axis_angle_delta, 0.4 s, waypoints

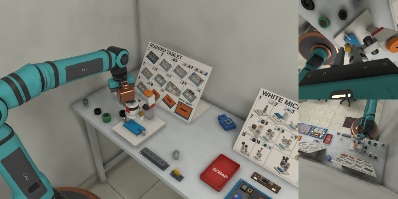R 541 92 163, 1 -8 -100, 94 -35 3, 25. Base. Camera 28 -745 934, 49 61 -62, 77 -64 -3

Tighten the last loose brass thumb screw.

position: 0.0 0.1 1.0; rotation: 0.00 0.07 1.00 52.8
base: 0.0 0.0 0.0
